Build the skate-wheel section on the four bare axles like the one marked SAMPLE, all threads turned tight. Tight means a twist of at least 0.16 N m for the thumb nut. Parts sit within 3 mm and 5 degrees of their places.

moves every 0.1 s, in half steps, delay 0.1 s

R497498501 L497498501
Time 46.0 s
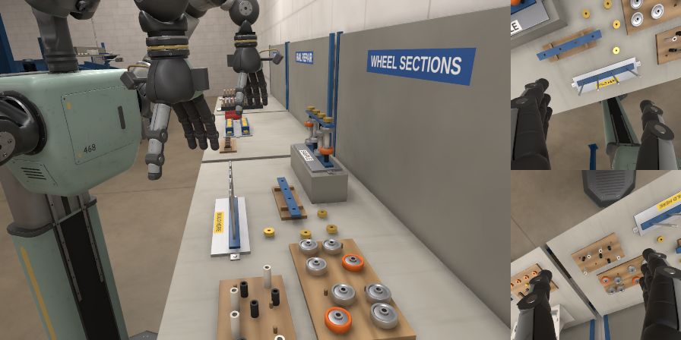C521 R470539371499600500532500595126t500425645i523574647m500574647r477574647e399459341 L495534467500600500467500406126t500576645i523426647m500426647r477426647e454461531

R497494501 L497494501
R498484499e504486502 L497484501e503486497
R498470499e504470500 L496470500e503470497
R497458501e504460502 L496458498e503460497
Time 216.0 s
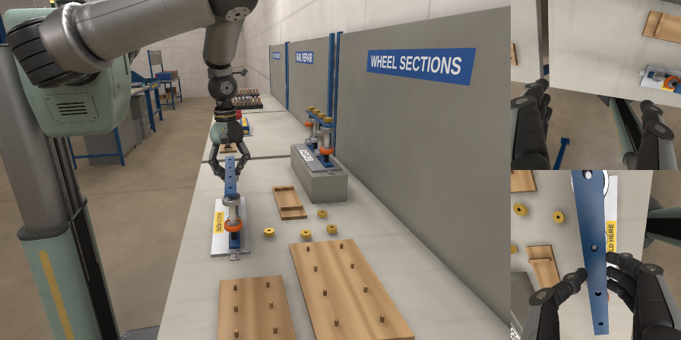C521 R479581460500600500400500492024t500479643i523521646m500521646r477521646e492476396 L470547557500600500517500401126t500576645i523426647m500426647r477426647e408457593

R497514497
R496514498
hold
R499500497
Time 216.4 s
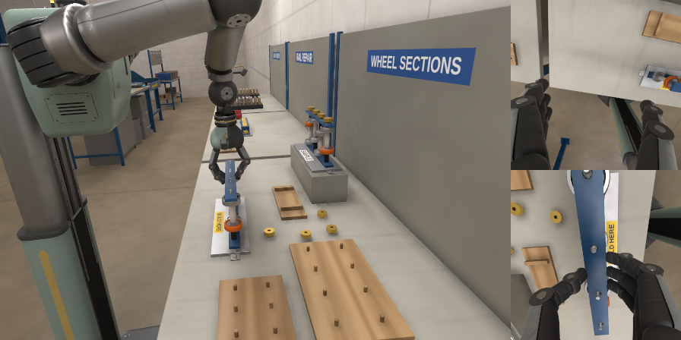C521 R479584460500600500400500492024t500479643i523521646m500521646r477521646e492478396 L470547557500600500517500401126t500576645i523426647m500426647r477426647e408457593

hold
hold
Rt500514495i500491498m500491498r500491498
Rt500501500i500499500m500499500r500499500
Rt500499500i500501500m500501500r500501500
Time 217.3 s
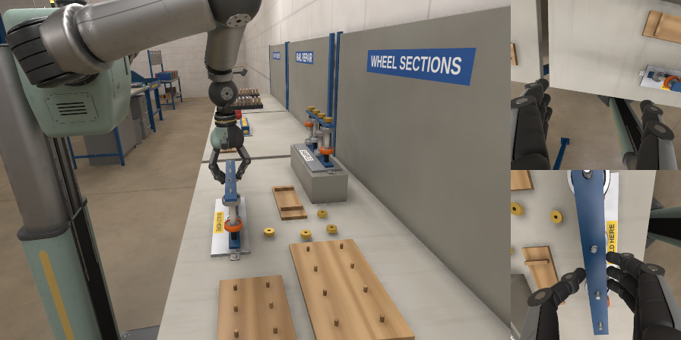C521 R479584460500600500400500492029t500477644i523523646m500523646r477523646e492477396 L470547557500600500517500401126t500576645i523426647m500426647r477426647e408457593

R507440494500496500500t500490500i500509500m500509500r500510500e486456486
R532442485500478500500t500487501i500511500m500511500r500512500
R561460473500456500500r500508500
R573500463500436500500
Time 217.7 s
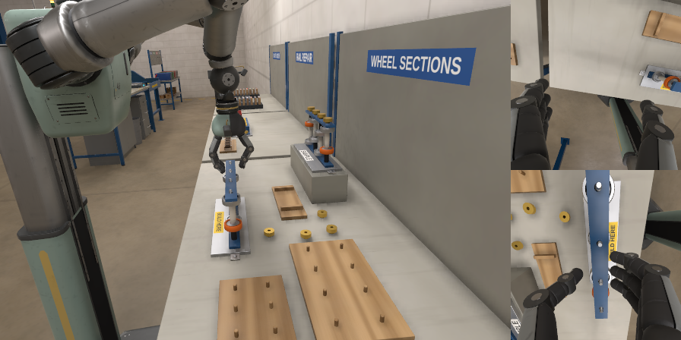C521 R485573458500600500402500480046t500468644i523532646m500532646r477532646e489469390 L470547557500600500517500401126t500576645i523426647m500426647r477426647e408457593

R572538462500422500500
R561562462498412499500e506520492
R547572465498408499500e508522497
R531578467500410500500e509530504
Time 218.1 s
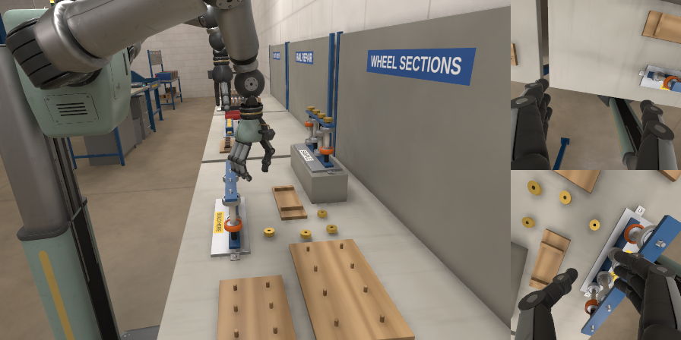C521 R500582450500600500430500428053t500464644i523535646m500534646r477534646e490473387 L471547556500600500517500401126t500576645i523426647m500426647r477426647e408457593

R523584466501414498500e510540502
R515580469501430498500e511556494
R509572473501450498500e509558489
R505562478501468498500e506556490
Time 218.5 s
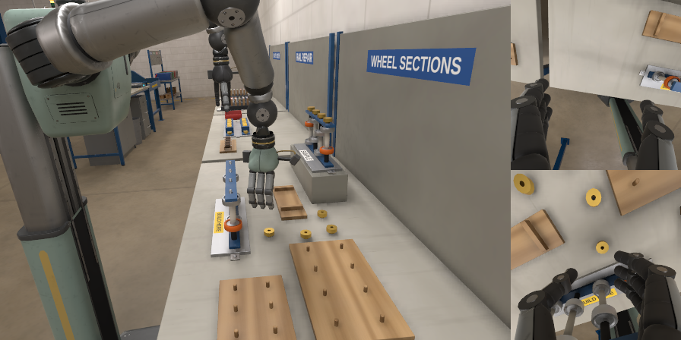C521 R504600444500600500480500402053t500464645i523535646m500535646r477534646e492483386 L470546557500600500517500401126t500576645i523426647m500426647r477426647e408457593

R501550483500480500500e505552489
R498528488500490500500e502532490
Re500514496
hold
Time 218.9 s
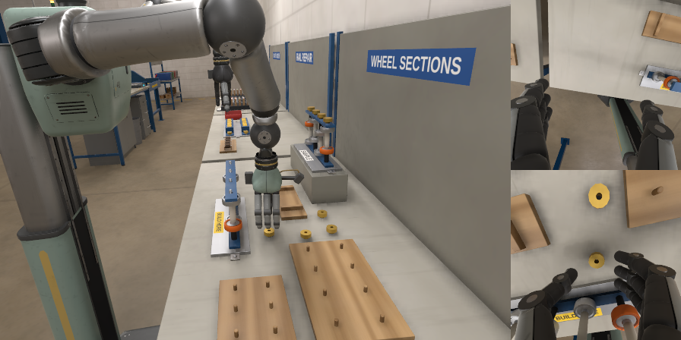C521 R505609441500600500493500400053t500464645i523535646m500535646r477534646e492491384 L470547557500600500517500401126t500576645i523426647m500426647r477426647e408457593

hold
hold
hold
R498522499t500503500i500497500m500497500r500497500e502526505
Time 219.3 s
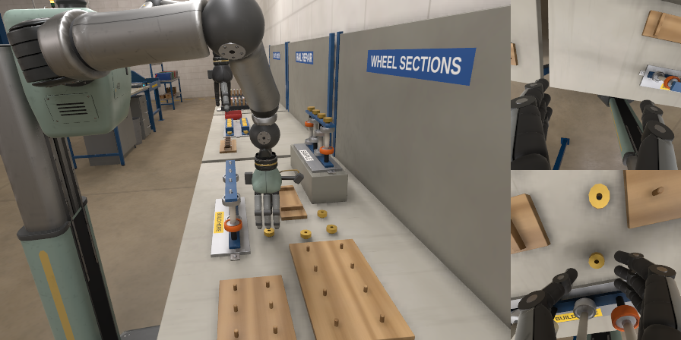C521 R505609441500600500493500400053t500464645i523535646m500535646r477534646e492491384 L470547557500600500517500401126t500576645i523426647m500426647r477426647e408457593

R498544499t500507500i500493500m500493500r500494500e504550502
R497544497t500510500i500490500m500490500r500491500e503548503
R499530497t500511500i500489500m500488500r500489500
R496518498t500511500i500489500m500489500r500489500
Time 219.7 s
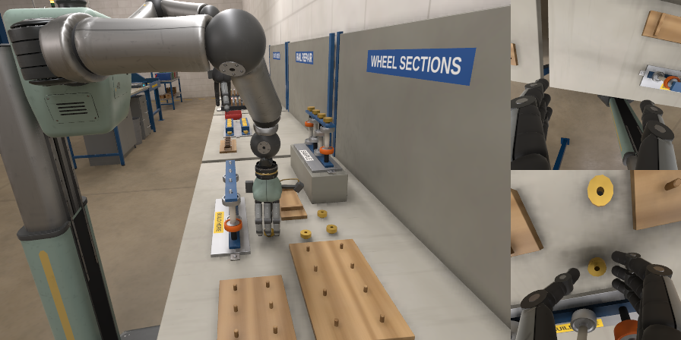C521 R505617441500600500493500400040t500470645i523528646m500527646r477528646e493499384 L470547557500600500517500401126t500576645i523426647m500426647r477426647e408457593

R496510498t500503499i500499500m500499500r500499500
Rt500513496i500495498m500494498r500495499
Rt500524490i500488496m500487496r500488497
R501498498t500531485i500482495m500482494r500483495
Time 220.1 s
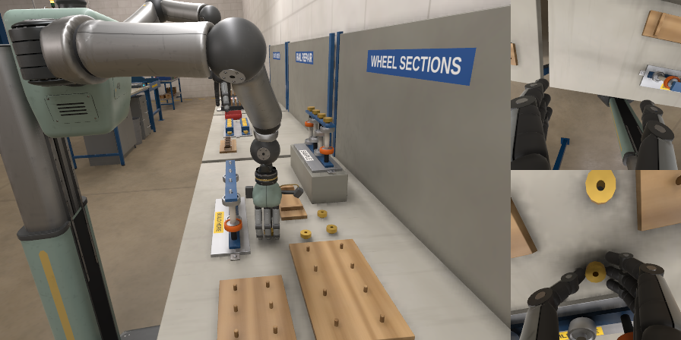C521 R505619441500600500493500400025t500479643i523521645m500522646r477521646e493500384 L470547557500600500517500401126t500576645i523426647m500426647r477426647e408457593

Rt500526487i500486496m500480493
R499494497t500520490i500491497m500473490r500491497
R497488497t500512496i500497500m500475493r500498500
R498476499t500506499i500502502m500476494r500502502
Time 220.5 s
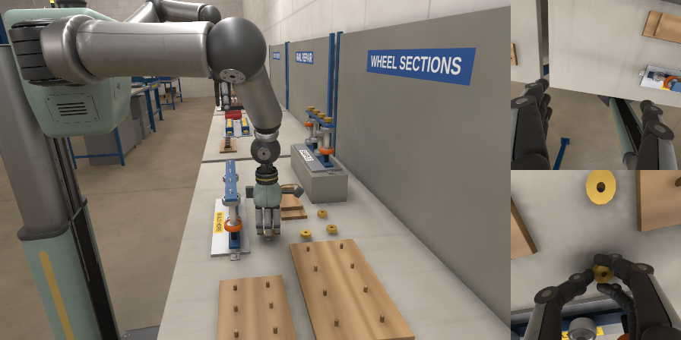C521 R505618441500600500493500400021t500490640i523505641m500529648r477505641e493499384 L470547557500600500517500401126t500576645i523426647m500426647r477426647e408457593

R498462499500498500500t500502501i500505503m500479495r500505503
R493436495500486500500t500500501i500507503m500482495r500507503
R490414494500470500500t500499501i500507502m500485496r500507502
R482406491500446500500t500499500i500506502m500487496r500506502
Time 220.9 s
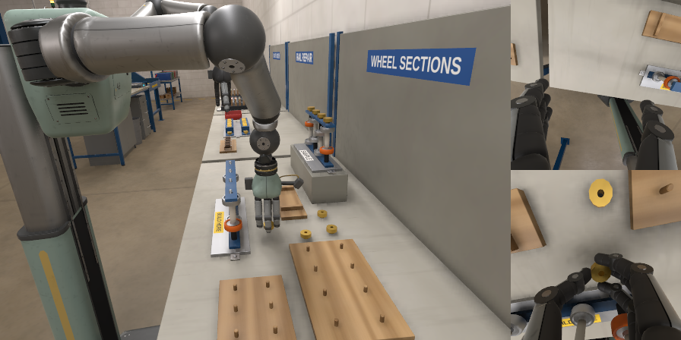C521 R504607441500600500501500400023t500484644i523509644m500525648r477510644e491491380 L470547557500600500517500401126t500576645i523426647m500426647r477426647e408457593

R474408489498426499500t500499500i500505501m500490497r500505501
R469418485498416499500i500504501r500504501e483430484
R468426483499410502500t500501500i500503501m500493499r500503501e479434483
R461430480499408502500t500503499m500492498r500501500
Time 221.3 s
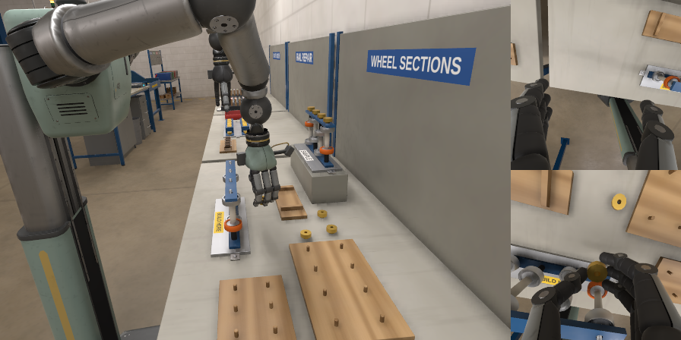C521 R499589439501600500554500416024t500480645i523515645m500522647r477516646e487475376 L470547557500600500517500401126t500576645i523426647m500426647r477426647e408457593

R453434477497410501500t500507498i500499500m500491498r500499500
R447442472497422501500
R441452469500436500500
R444472473500456500500t500506498m500492498
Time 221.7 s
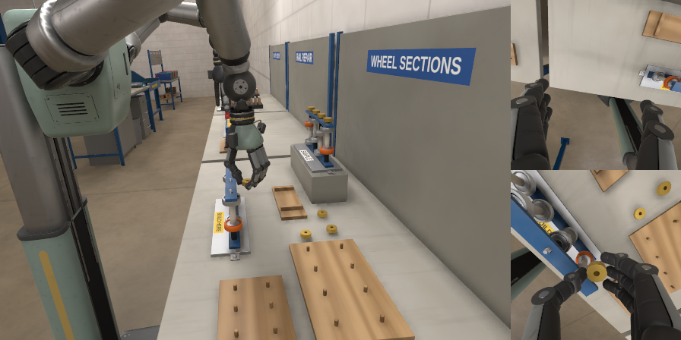C521 R489575433500600500593500465024t500480645i523515646m500521647r477516646e481465368 L470547557500600500517500401126t500576645i523426647m500426647r477426647e408457593

R453488477499474502500t500504499i500501500m500493498r500501500
R473496487t500503499e494492493
R491500496500498500500t500502499m500494498
Rr500501500
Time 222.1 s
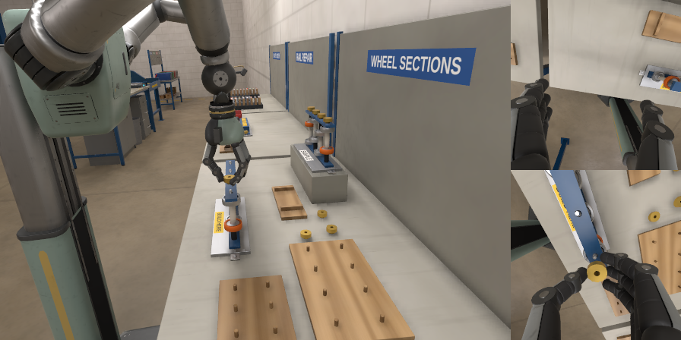C521 R481572430500600500598500481024t500480645i523516646m500522647r477516646e479464365 L470546556500600500517500401126t500576645i523426647m500426647r477426647e408457593

Rm500493498
R498500499t500506498i500499500m500492498r500499500
R498514506502500501500t500508498i500498500m500491498r500498500
R497526512504500502500t500509497m500491497
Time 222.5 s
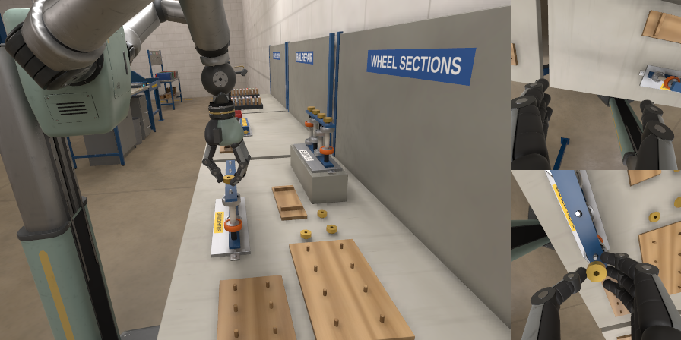C521 R481573430500600500598500481024t500479645i523516646m500521647r477517646e480465366 L470547557500600500517500401126t500576645i523426647m500426647r477426647e408457593

R499524508
R499516502t500506499m500492498
R498510499t500504499i500501500m500492498r500501500
R496506498501502498500t500502499m500493498
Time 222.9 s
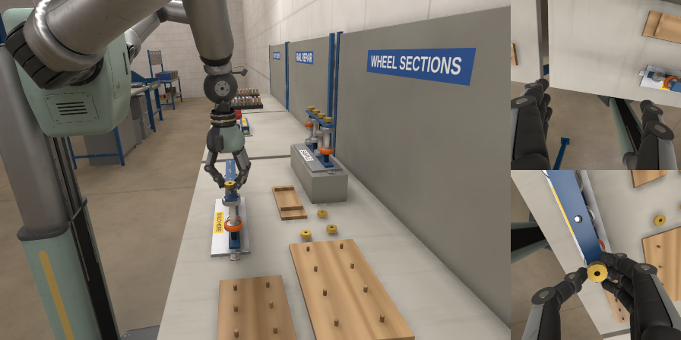C521 R481578432499600502598501481024t500480645i523514646m500522647r477515646e482468367 L470547557500600500517500401126t500576645i523426647m500426647r477426647e408457593

R498502499501506498500t500502499i500502500r500502500
R498502499500514500500m500494498
R498500499500540500500
R498500499502570501500t500505499m500492498r500499500
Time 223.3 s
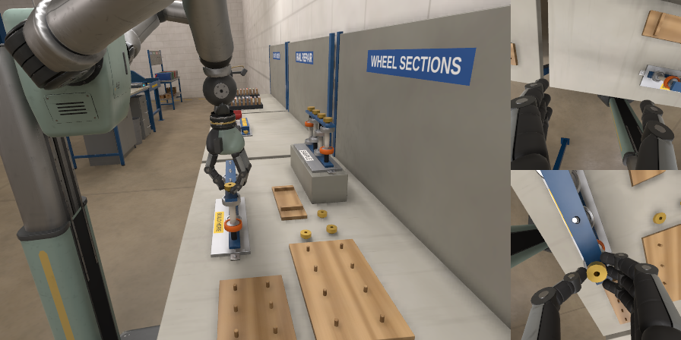C521 R481579432500600502596500472024t500480645i523516646m500521647r477517646e482468367 L470547556500600500517500401126t500576645i523426647m500426647r477426647e408457593

R498500499502592501500t500508498i500498500m500491498r500498500e501506503
R497500501503608499500t500509497i500497499r500497499
R497500501501616498500
R498500499502618501500t500506498i500499500m500492498r500499500e504510506
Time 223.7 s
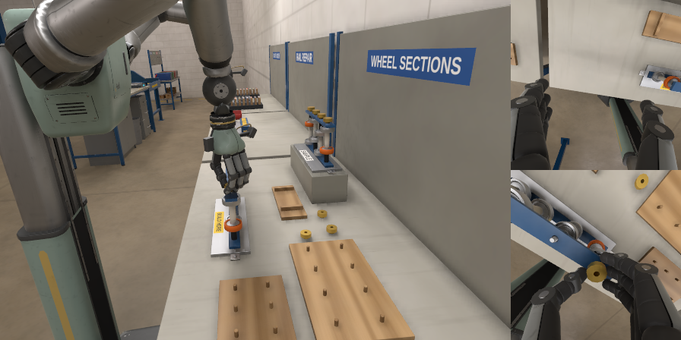C521 R481579432502600502553501415024t500480645i523514645m500521647r477515645e482470367 L470547557500600500517500401126t500576645i523426647m500426647r477426647e408457593

R500500500502616501500t500504499i500501501m500492498r500501501
R501500498502618501500t500503499i500502501m500493498r500502501
R499500497503618499500t500502499e503506503
R499500497501618498500i500502500m500494498r500502500
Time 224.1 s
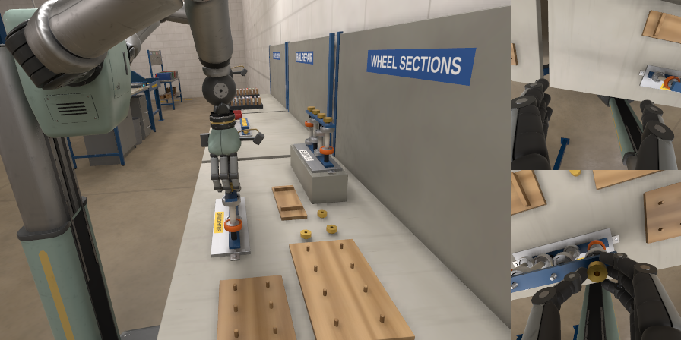C521 R481579432501600500469501405024t500480645i523515646m500521647r477516646e483472367 L470547557500600500517500401126t500576645i523426647m500426647r477426647e408457593

R500500500500618500500
R500500500502616501500t500505499m500494499
R501500498503616499500t500508498i500498500m500492498r500499500e503510499
R499500497503618499500t500510497i500496499m500490497r500497499
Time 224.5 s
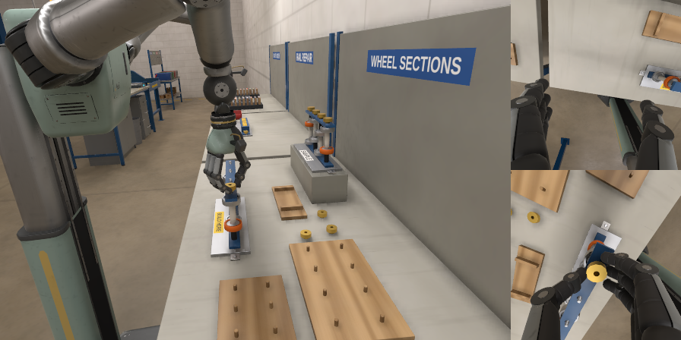C521 R481579432501600499407500464024t500479645i523516646m500521647r477517646e484474368 L470547557500600500517500401126t500576645i523426647m500426647r477426647e408457593

R499500497502618501500i500497499
R497500497502616501500t500508498m500491498e500508496
R497500497500618500500t500506498i500501500m500492498r500501500
R497500497500618500500t500504499i500502501m500493499
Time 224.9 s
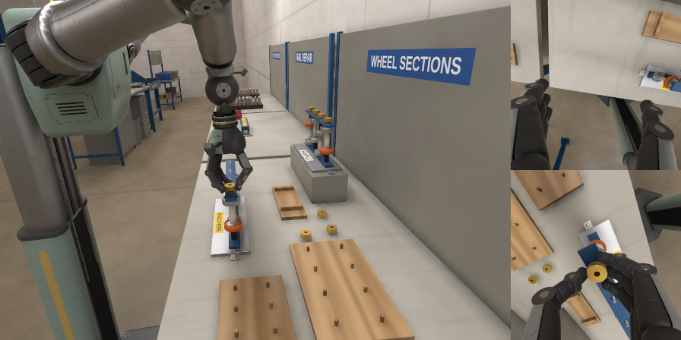C521 R481579432500600499413500550024t500480645i523513645m500521647r477514645e484476367 L470547557500600500517500401126t500576645i523426647m500426647r477426647e408457593

R497500497503616499500t500503499r500502501e499514493
R497500497503616499500i500502501m500494499r500502501
R497500497500618500500t500503499e500510494
R497500497500616500500t500502499i500502500
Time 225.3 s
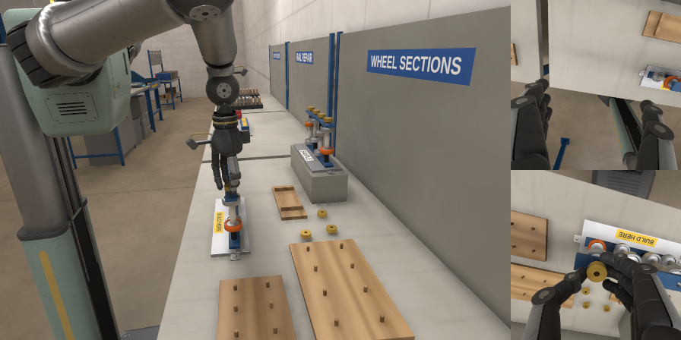C521 R481579432499600500483500599024t500480645i523515646m500521647r477516646e484478365 L470547557500600500517500401126t500576645i523426647m500426647r477426647e408457593

R496500498500618500500r500501500e500512494
R496500498503616499500e498510495
R496500498503618499500t500504499m500493498
R496500498502608501500t500507498i500498500m500492498r500498500e499508497
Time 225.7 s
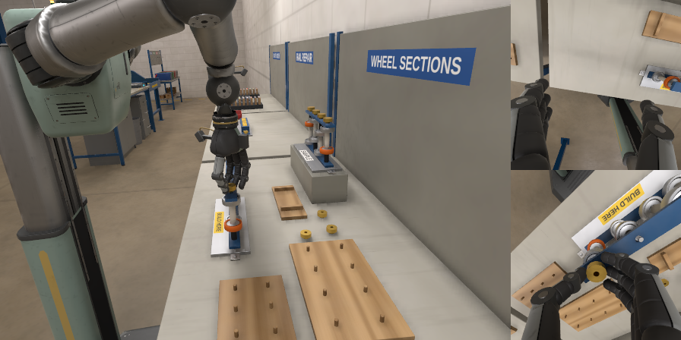C521 R481579432499600501566500575025t500479645i523517646m500521647r477517646e483481363 L470547557500600500517500401126t500576645i523426647m500426647r477426647e408457593

R496500498500566500500t500509497i500497499m500491497r500497499
R496500498500524500500
Rt500507498m500492498
Rt500506498m500492498r500501500
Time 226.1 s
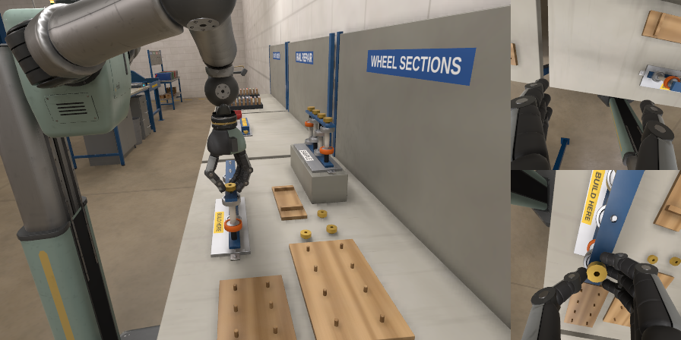C521 R481579432499600501591501542024t500480645i523514645m500521647r477515645e483481362 L470547557500600500517500401126t500576645i523426647m500426647r477426647e408457593

Rt500504499i500500501m500494498r500501500
R498500499499498497500t500501499i500501500m500498499r500501500
R498500499497496497500t500499500m500501500e505484515
Re502478516
R498498499498492499500t500499500i500501500r500501500
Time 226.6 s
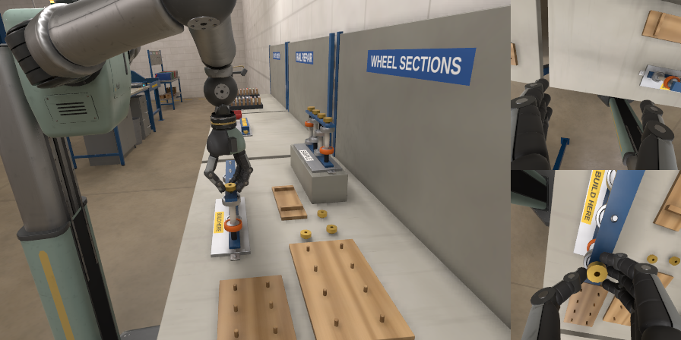C521 R481579432500600500590500544026t500479645i523515645m500523647r477516645e484478364 L470546556500600500517500401126t500576645i523426647m500426647r477426647e408457593

R498498499500464500500t500499500i500502500m500501500r500502500e500490506
R498500499500434500500t500497500i500504500m500503500r500504500
R499500497500410500500t500493500i500508501m500505500r500507501
R499498497500396500500i500508501m500503499r500507501e497492501
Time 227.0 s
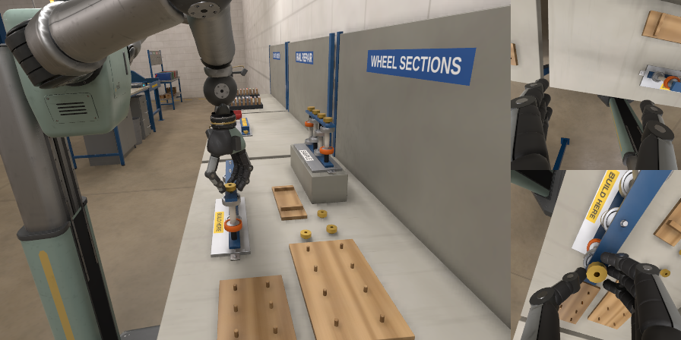C521 R481579432500600500569500572030t500477645i523517645m500524647r477518645e483477365 L470547557500600500517500401126t500576645i523426647m500426647r477426647e408457593

R499498497498390499500t500496500i500507501r500506501
R499498497498390499500
R498500499497388501500e501490503
R500500500497390501500r500502500
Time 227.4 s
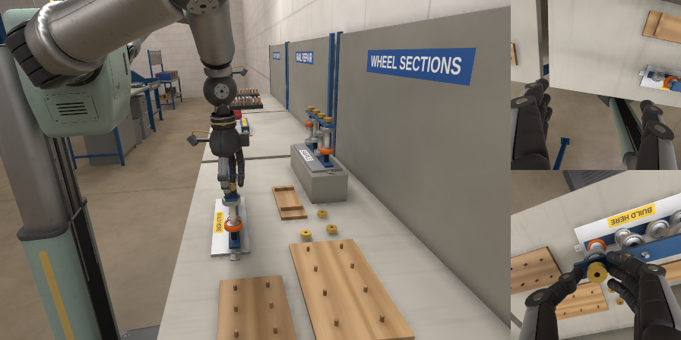C521 R481579431500600500494500600037t500472645i523525646m500527646r477525646e483474366 L470547557500600500517500401126t500576645i523426647m500426647r477426647e408457593

R500498500500388500500i500501500r500501500
R499498497500390500500m500499500
R499498497498390499500
R498500499498390499500
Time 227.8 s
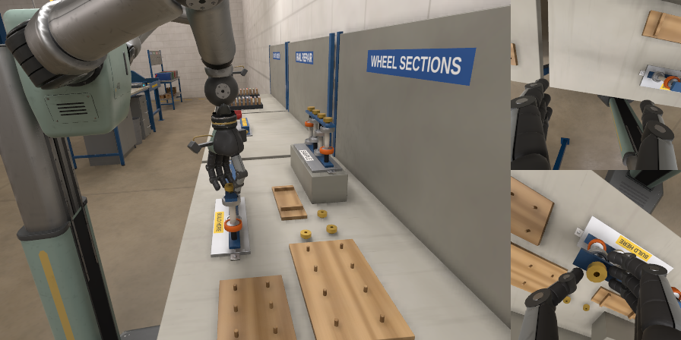C521 R481579432500600500422500563036t500472645i523526646m500526646r477526646e483474366 L470547557500600500517500401126t500576645i523426647m500426647r477426647e408457593

R497500501497388501500
R497500501497388501500e502490505
R498498499500390500500
R498498499500390500500e498488504
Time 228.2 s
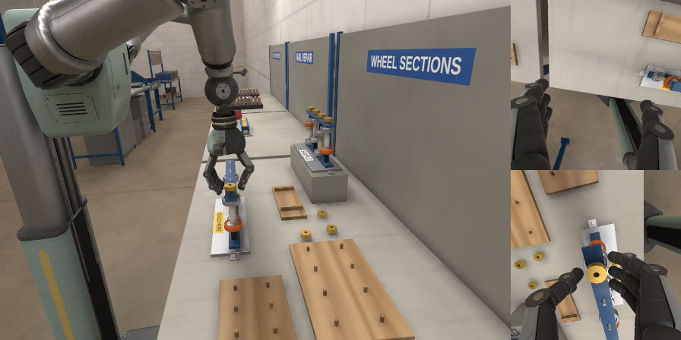C521 R481579432500600500401500484036t500472645i523526646m500526646r477526646e483472367 L470547557500600500517500401126t500576645i523426647m500426647r477426647e408457593

R498498499500388500500
R497498501498388499500
R497500501498390499500e501490509
R496500498500390500500
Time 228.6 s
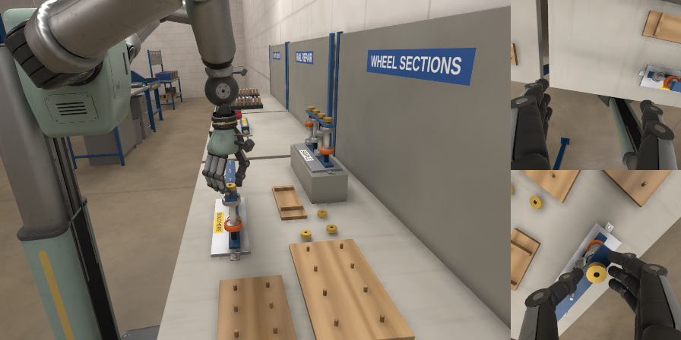C521 R481579432500600500446500416036t500472645i523526646m500526646r477526646e483470368 L470547556500600500517500401126t500576645i523426647m500426647r477426647e408457593

R496498498500388500500
R496498498498388499500e501488509
R496498498498390499500
R496498498500390500500
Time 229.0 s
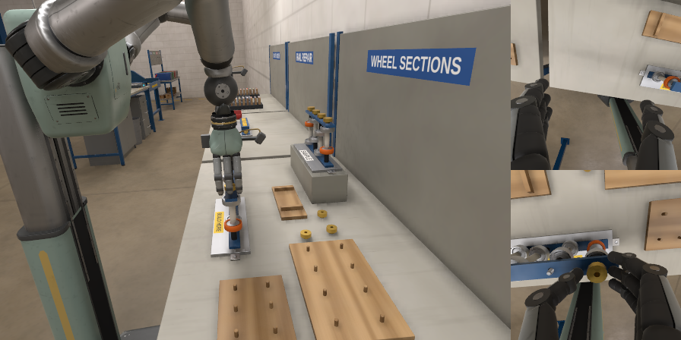C521 R481579432500600500526500404036t500472645i523526646m500526646r477526646e483468369 L470546556500600500517500401126t500576645i523426647m500426647r477426647e408457593

R497500497499388502500e498490506
R497500497498388499500
R498498499498388499500
R499498497500398500500
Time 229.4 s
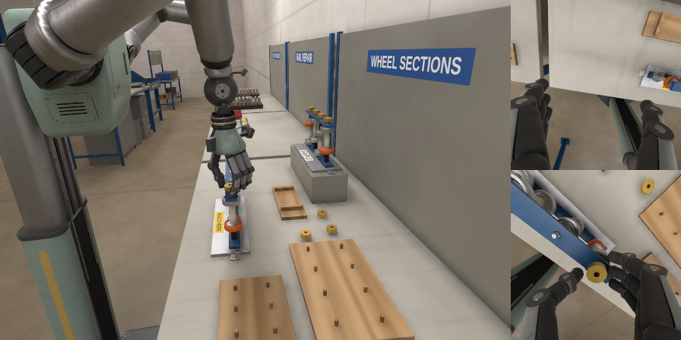C521 R481579432500600500589500455036t500472645i523526646m500526646r477526646e482466370 L470547557500600500517500401126t500576645i523426647m500426647r477426647e408457593

R499498497500436500500e497492503
hold
hold
hold
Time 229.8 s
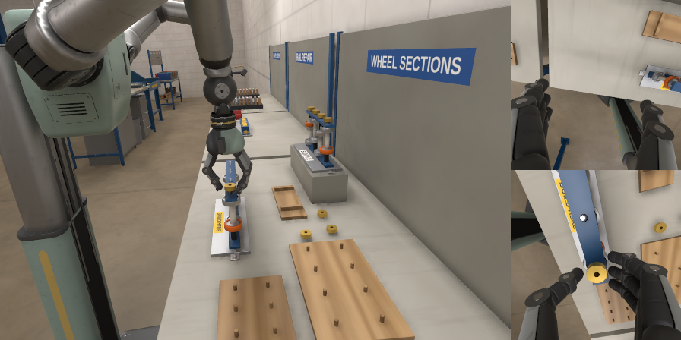C521 R481579432500600500600500492036t500472645i523526646m500526646r477526646e482465371 L470547557500600500517500401126t500576645i523426647m500426647r477426647e408457593

Rt500502500i500499500m500499500r500499500
R499500497500502500500t500505500i500496500m500495500r500495500
R499500497500504500500
R496500498500510500500t500505500i500496500m500495500r500495500
R496500498500536500500t500505500i500496500m500495500r500495500
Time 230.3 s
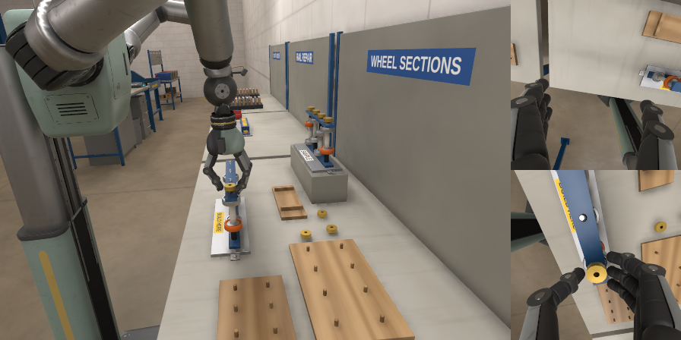C521 R481579432500600500600500490028t500476645i523523646m500522646r477522646e482465371 L470547557500600500517500401126t500576645i523426647m500426647r477426647e408457593

R498500499502564501500i500496500m500501500
R498498499502588501500t500503499i500499500m500498499r500499500
R498498499501604498500t500513495i500495498m500492497r500495498e504508500
R498500499501610498500t500523489i500490496m500485495r500490496
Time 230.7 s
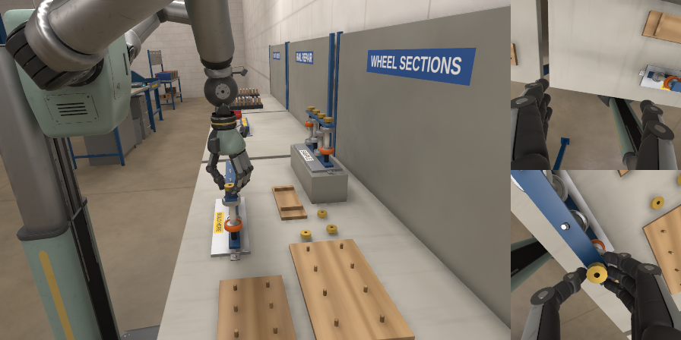C521 R481579432500600500581500441026t500479645i523519646m500523647r477518646e482467370 L470547557500600500517500401126t500576645i523426647m500426647r477426647e408457593

R500500500502610501500t500524488i500489496m500484495r500489496e503508499
R501498498502612501500t500523489i500491497m500482494r500491497
R502498494501610498500t500520491i500496499
R500498494501610498500t500518492i500499500r500499500
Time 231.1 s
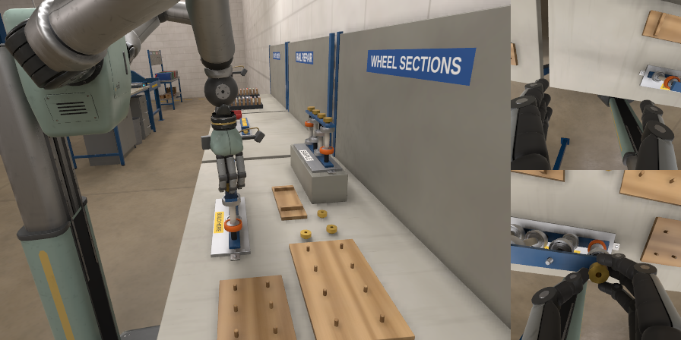C521 R481579433500600500510500401023t500483643i523508642m500524647r477507642e483469369 L470547557500600500517500401126t500576645i523426647m500426647r477426647e408457593

R499498493502612501500t500515494i500501501m500482495r500502501e499508497
R499498493502610501500t500513495i500503501m500486496
R499498493502610501500t500512496i500503502m500487497r500504502
R496498494501612498500t500511497i500503502m500486497e502510496
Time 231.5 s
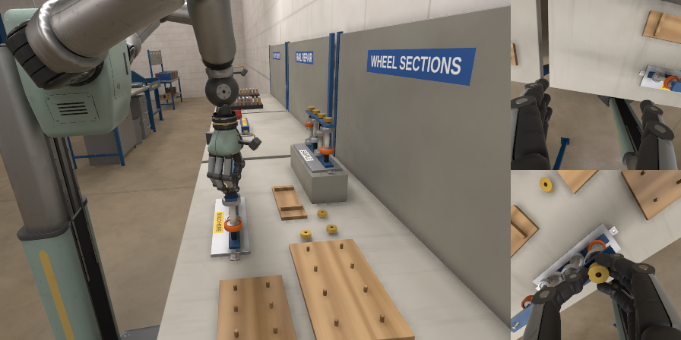C521 R482579433500600500434500425023t500482644i523509643m500523647r477508643e483472368 L470547557500600500517500401126t500576645i523426647m500426647r477426647e408457593

R496498494501612498500t500510497i500503502r500503502
R496498494502610501500t500509497i500503501m500489498r500503501
R495500496502610501500t500507498i500503501m500491498r500503501e500508494
R495500496500610500500t500504498i500504501m500493498r500504501
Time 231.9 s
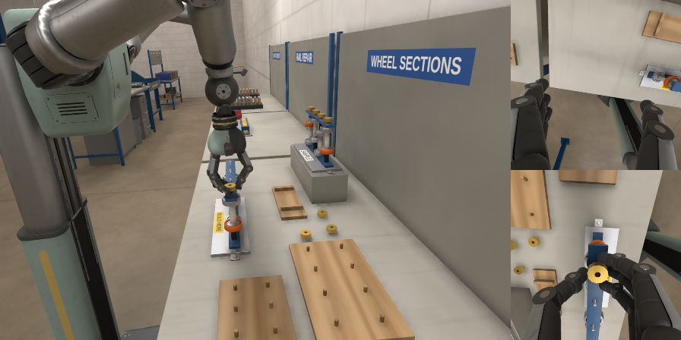C521 R482579432500600500400500500024t500481645i523513645m500523647r477512645e483473366 L470547557500600500517500401126t500576645i523426647m500426647r477426647e408457593

R495500496501610498500t500503499i500504501r500504501
R495500496503610499500t500502499m500494499e500510496
R497500497502612501500t500504498m500493498
R497500497502610501500t500507498i500499500m500492498r500499500
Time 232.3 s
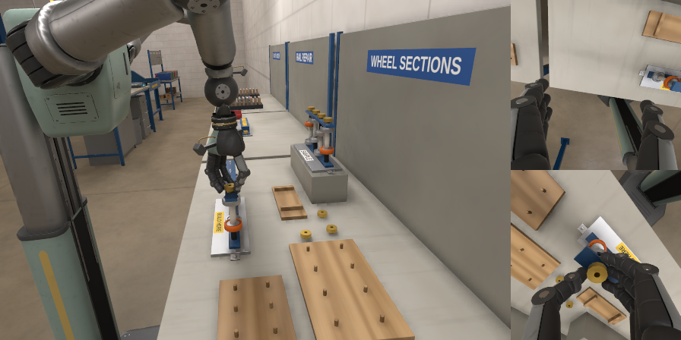C521 R481579432500600500433500574025t500480645i523517646m500522647r477515646e483475365 L470547557500600500517500401126t500576645i523426647m500426647r477426647e408457593

R496500498501610498500t500510496i500498499m500490497r500498499e503508499
R496500498501610498500t500512496i500496499m500489497r500496499
R496498498502610501500i500497499r500497499
R496498498502610501500m500488497e500504500
